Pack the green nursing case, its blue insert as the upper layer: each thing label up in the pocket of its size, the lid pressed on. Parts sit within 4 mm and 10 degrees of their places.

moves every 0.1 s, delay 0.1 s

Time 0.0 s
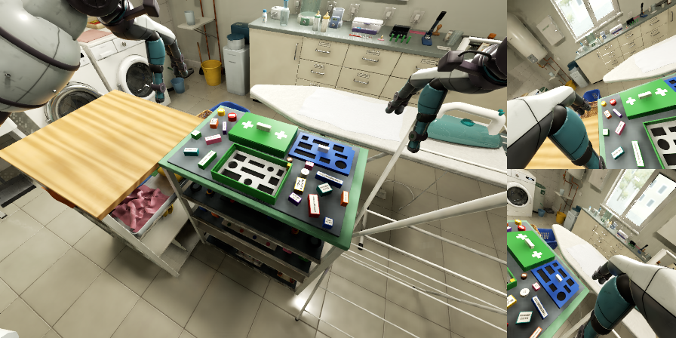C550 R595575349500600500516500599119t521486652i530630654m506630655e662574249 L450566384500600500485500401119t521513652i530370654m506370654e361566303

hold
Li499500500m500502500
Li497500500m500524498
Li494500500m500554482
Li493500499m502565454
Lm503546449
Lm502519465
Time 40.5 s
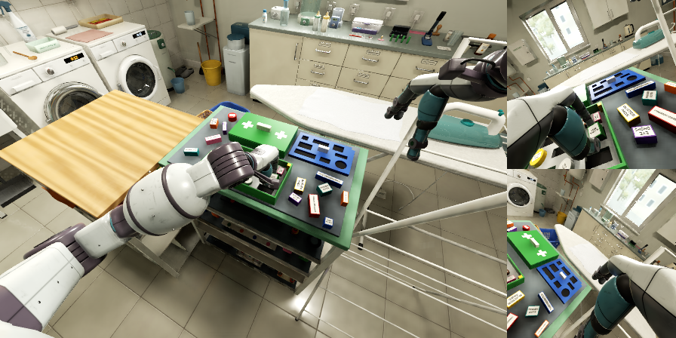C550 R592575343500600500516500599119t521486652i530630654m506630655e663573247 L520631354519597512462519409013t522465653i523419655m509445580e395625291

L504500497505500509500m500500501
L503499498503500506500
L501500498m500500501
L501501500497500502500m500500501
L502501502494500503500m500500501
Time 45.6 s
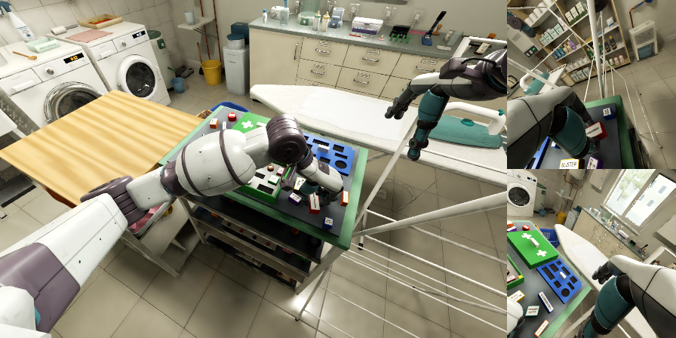C550 R592575343499600500516500599119t521486652i530630654m506630655e663573247 L549626329499600499400499501010t521464653i523421655m509446590e416609319

L460483521495479502500t501489497i501510497m500500496
L449491526495473503500m500500496
L443497529495469504500
L440501531494468505500m500500496
L440501531494468506500
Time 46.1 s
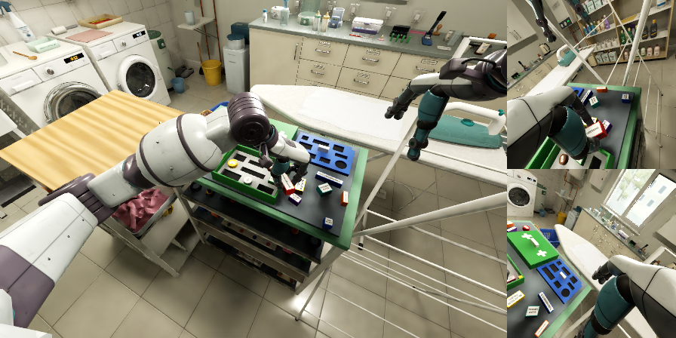C550 R592575343499600500516500599119t521486652i530630654m506630655e663573247 L527620341498599490408494460010t521463653i523420655m509446584e400605314

L441501531495469507500m500500496
L444503530495471507500
L452508526496475507500m500499498
L462513520497480506500
L474514514498486505500e490495495
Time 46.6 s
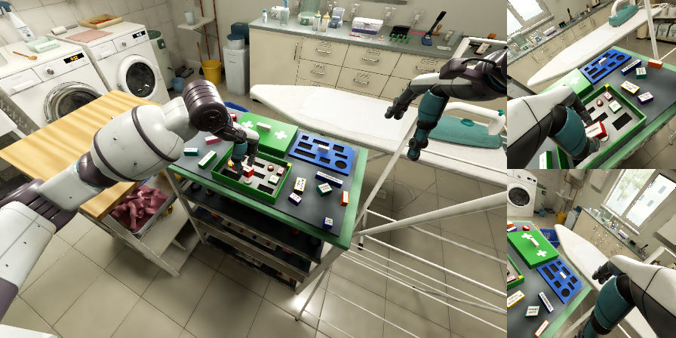C550 R592575343499600500516500599119t521486652i530630654m506630655e663573247 L496621357496597478444479419010t521463653i523420655m509446579e383600306

L485512508499492504500
L494507504500496502500
hold
hold
hold
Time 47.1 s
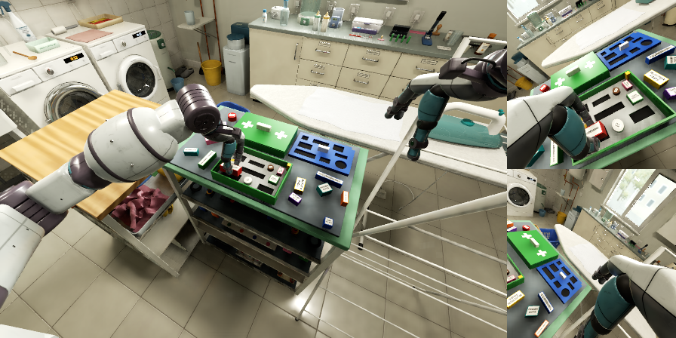C550 R592575343500600500516500599119t521486652i530630654m506630655e663573247 L488626361495597475459475412010t521463653i523420655m509445579e379599304

L500506500500501501500t501491498i501509498m500499500
L500511500500502500500t501493498i501508498
L500510500t501493499i501507499
L499506500t501494499
L498503500i501506499m500500501
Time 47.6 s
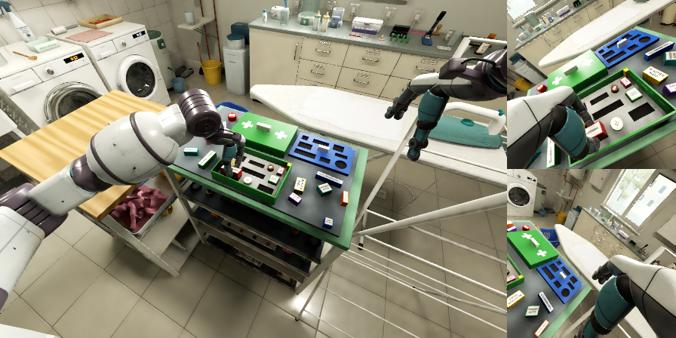C550 R592575343500600500516500599119t521486652i530630654m506630655e663573247 L488629361495597475457475413011t521464653i523420655m509444579e379600303

L498502501501500501500t501495499
L501501501502500504500m500501502
L503502499503500506500
L503502500503500505500m500500502
L502501501i501505499
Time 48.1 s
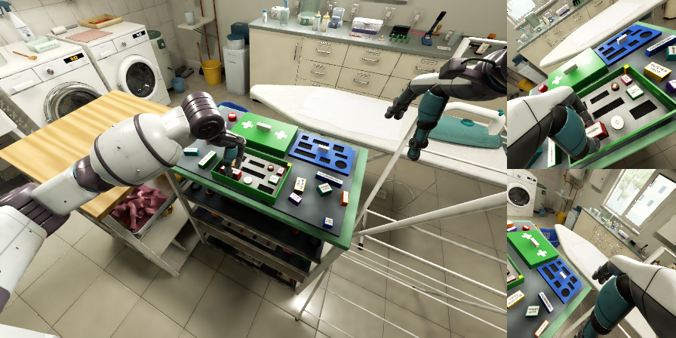C550 R592575343500600500516500599119t521486652i530630654m506630655e663573247 L488631361490597478458476412011t522464653i523420655m509445581e380600304

L501500500m500500501
Li500504499
hold
Lm500500501
hold
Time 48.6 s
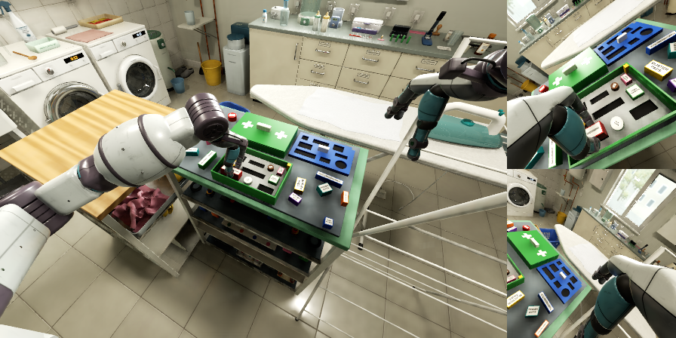C550 R592575343500600500516500599119t521486652i530630654m506630655e663573247 L488631361488597479459476412011t522464653i523420655m509445582e381600305

hold
Lt500497499i500502499
L500501500t500501500i500501500
Li500499500m500500499
hold
Lt500501500i500498500
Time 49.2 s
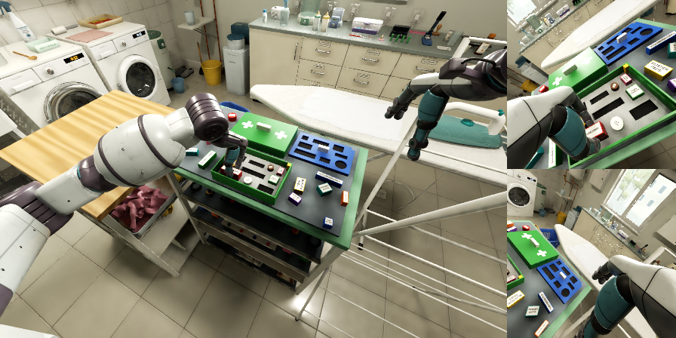C550 R592575343500600500516500599119t521486652i530630654m506630655e663573247 L488631361488597479459476412013t522466654i523420655m509445582e381600305

L500500501
L501498501t500505500i499494500
L501495501i499493500
L501490502t500502500i499496500m500501503
L501487503i500499500
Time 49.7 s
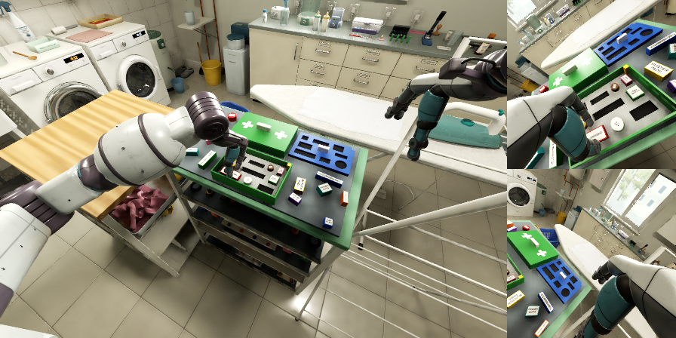C550 R592575343500600500516500599119t521486652i530630654m506630655e663573247 L489630361488597479459476412019t522469653i522414655m509445582e382600305

L501487503i500501500m500500505
L501490502t500499500i500502500m500500506
L501494501m500500503
Lm499500503
Lm499500503
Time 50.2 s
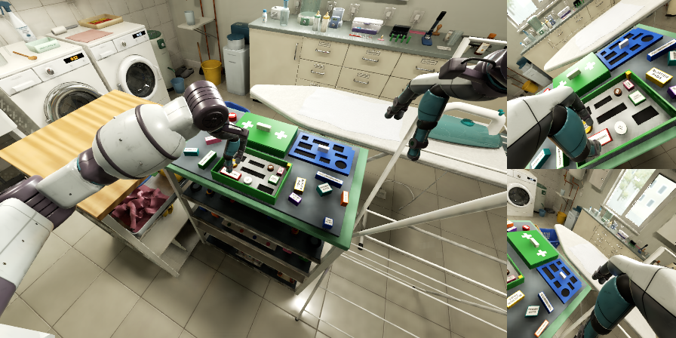C550 R592575343500600500516500599119t521486652i530630654m506630655e663573247 L489624363488597479459476412019t521469654i522415655m509446589e383598308

hold
L500499501t500501500i500499500m500500502
L498496506t500504500i500496500
L495492512501498500500t500508500i499493500
L490491524503496499500t500510500i499491500m500500501
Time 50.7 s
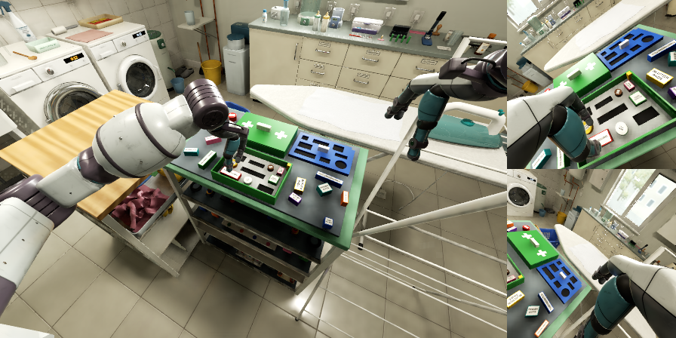C550 R592575343500600500516500599119t521486652i530630654m506630655e663573247 L489623364488597479459476412020t521471654i523413655m508446592e383598308

L486492536504495499500t500511500i499490500
L481495549505493499500i500492500e498491505
L477498558506491499500
L474500563507491499500
L474501565507491498500
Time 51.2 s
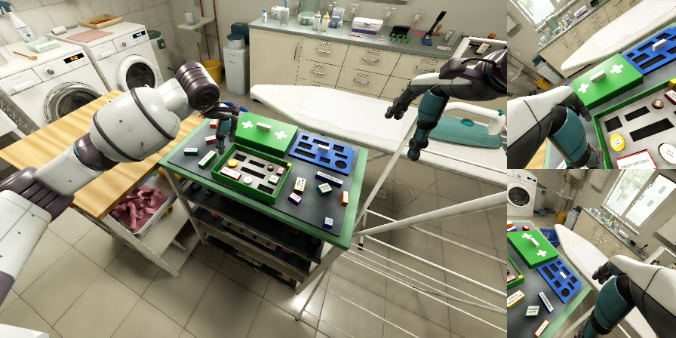C550 R592575343500600500516500599119t521486652i530630654m506630655e663573247 L479620389492599486471484406040t521484654i522400655m508446593e384594311

L474501565507490498500
L475500564508490498500e509495510
L476500559508491498500e509494510
L479502551507492498500
L484508539505494498500
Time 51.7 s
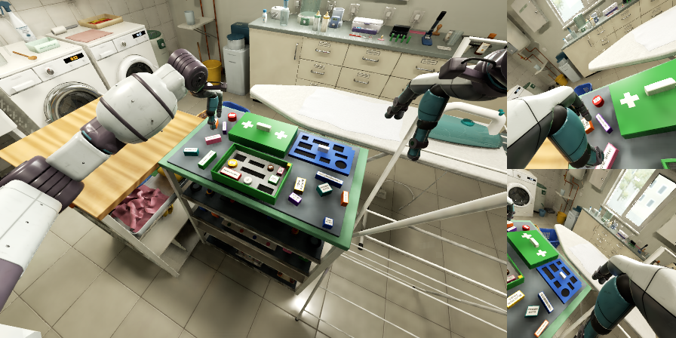C550 R592575343500600500516500599119t521486652i530630654m506630655e663573247 L468620421498600494485494401041t521484654i522400655m508446593e388592316

L489514528504496499500
L494514515
L498512506
L499507501
L500503500501499500500
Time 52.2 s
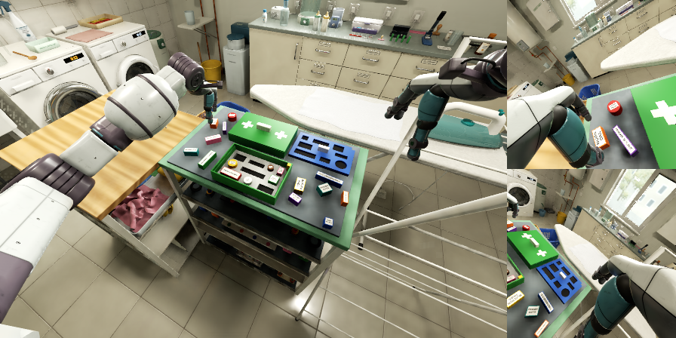C550 R592575343500600500516500599119t521486652i530630654m506630655e663573247 L463626435500600499492499400041t521484654i522400655m508446593e393593318

hold
hold
L500510500t500495500i499501500
L500519500t500492500i499504500
L500520499
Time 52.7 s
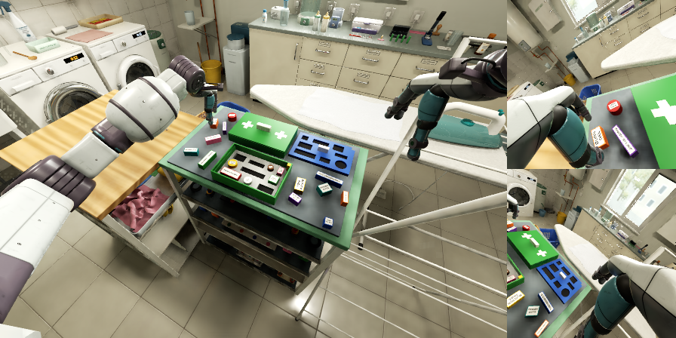C550 R592575343500600500516500599119t521486652i530630654m506630655e663573247 L463628435500600500493500400039t521483654i522400655m508446593e393594317

L500513500t500495500i500505500
L501507500t500496500i501507500
L501503500t500496500i501507500
Lt500496500i501508500
Lt500496500i501508500
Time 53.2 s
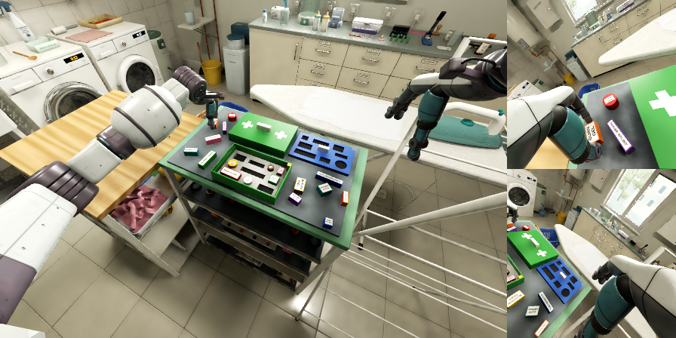C550 R592575343500600500516500599119t521486652i530630654m506630655e663573247 L463634435500600500493500400026t521474654i522408655m508446593e393597316

Lt500500499i500503499
L500499500t501496499i501506499m500500499
L500492499t501491498i501509498m500500496
L501482499500501500500t501488498i501511498
L503472495501505500500t501488498m500500496e492487503
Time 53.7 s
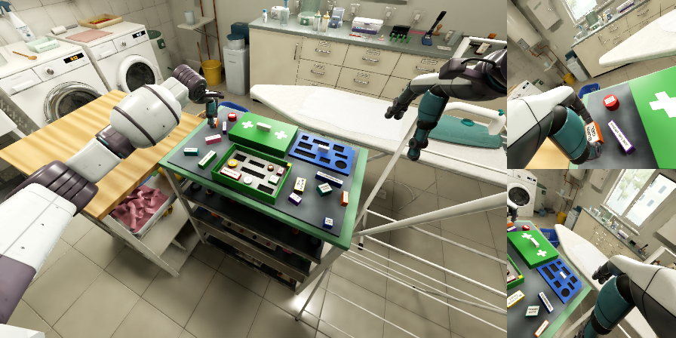C550 R592575343500600500516500599119t521486652i530630654m506630655e663573247 L463632434500600500492500400023t521473653i522413655m509446590e393596316

L505468490501510501500t501488498m500500496
L509470483502517501500i502511498m500500496
L514477476502524501500m500500496
L517488469503531502500
L519495465503535503500m500500496
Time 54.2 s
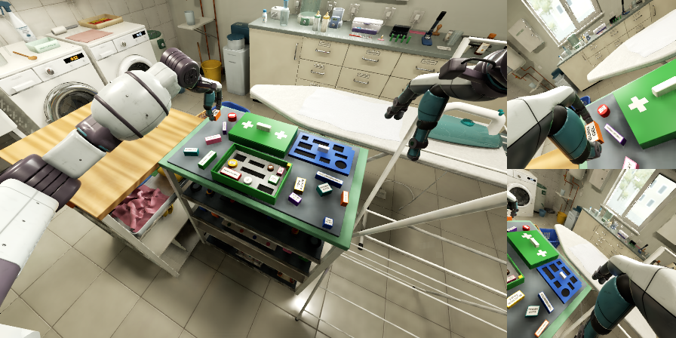C550 R592575343499600500516500599119t521486652i530630654m506630655e663573247 L468618426498600504462503407022t521472653i523413655m509446584e387591316

L520500463502537503500
L521500463502538503500m500500497
L521501463502538504500m500499498
L522500463502537505500
L521500463501537506500e502493505
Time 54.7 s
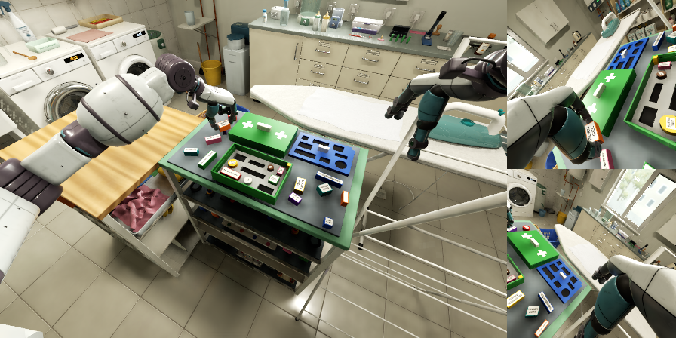C550 R592575343499600500516500599119t521486652i530630654m506630655e663573247 L479617406495599513411502454022t521472653i523413655m509445580e380589311

L521501463501537507500
L521502464501537507500
L521506464500535508500
L518512470500530507500
L514518476500524506500
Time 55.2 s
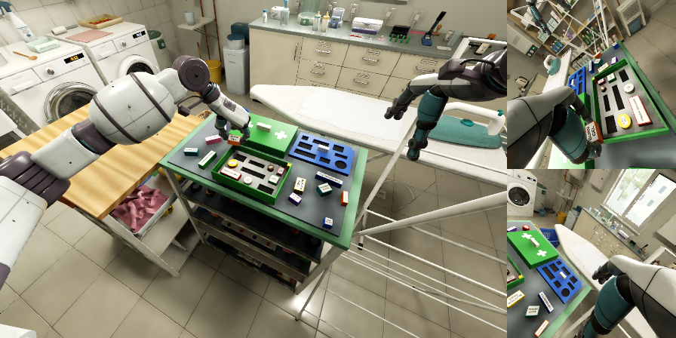C550 R592576344500600500516500599119t521486652i530630654m506630655e663573247 L490619386493597522402489519023t521472653i523413655m509445579e383587315

L509519483499516505500
L506515490499510503500
L503508496
hold
hold
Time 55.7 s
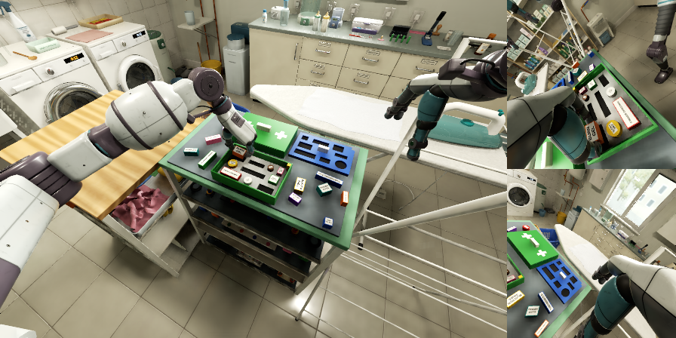C550 R592576344500600500516500599119t521486652i530630654m506630655e663573247 L493626380493597523410484539023t521472653i523413655m509445579e387589317

L500506500t502490499i501510498m500499499
L499511500t501492499i500509498
L499510500t501493499i500508499
L500506500i501507499
L500504499t501494499i501507499m500500501
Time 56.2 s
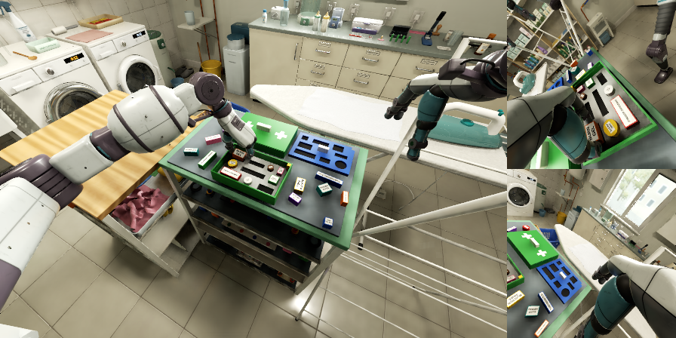C550 R592576344500600500516500599119t521486652i530630654m506630655e663573247 L493630380493597523410484539023t522472653i522413655m509444579e387591316

L499502498t500495499i501507499
L499501500496500502500m500501502
L501501503491500504500
L502501505489500505500m500501502
L503501505490500505500i501506499
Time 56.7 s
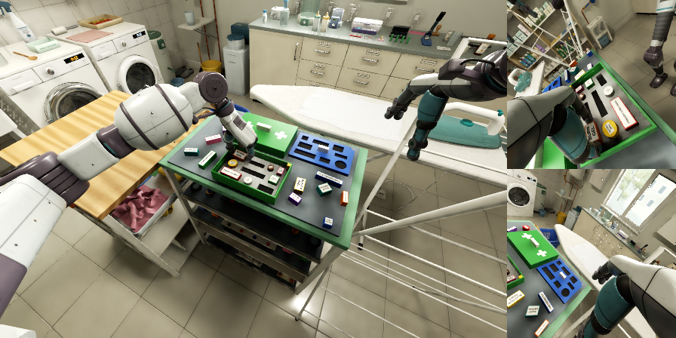C550 R592576344500600500516500599119t521486652i530630654m506630655e663573247 L493631380489598515410484541023t521472653i522412655m509445581e390591318

L503501503494500503500
Lm500500501
hold
L500501500
L501501500t501496500
